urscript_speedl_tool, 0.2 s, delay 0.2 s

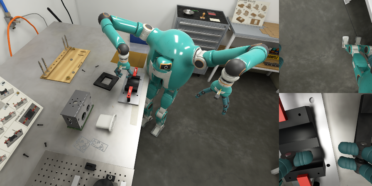R -53 800 854, 2 100 -1, -95 2 31, 33, tips 0 -26 130, 12 25 131, -12 25 131. L 416 612 494, 0 100 -1, -78 0 63, 126, tips 0 75 145, 12 -74 147, -12 -74 147. Base. Camera 1804, 6 75 66, 100 -8 0

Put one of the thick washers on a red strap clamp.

speedl(in_tool([0.038, 0.235, 0.025, 0.02, 0.00, 0.59]), a=5) # right
rq_move(187) # right
set_thumb([0.000, 0.000, 0.000]) # right
set_index([0.000, 0.000, 0.000]) # right
set_middle([0.000, 0.000, 0.000]) # right
speedl(in_tool([0.000, 0.000, 0.000, 0.00, 0.00, 0.00]), a=5) # left
rq_move(0) # left
set_thumb([0.000, 0.000, 0.000]) # left
set_index([0.000, 0.000, 0.000]) # left
set_middle([0.000, 0.000, 0.000]) # left
set_base([0.000, 0.000, 0.00])
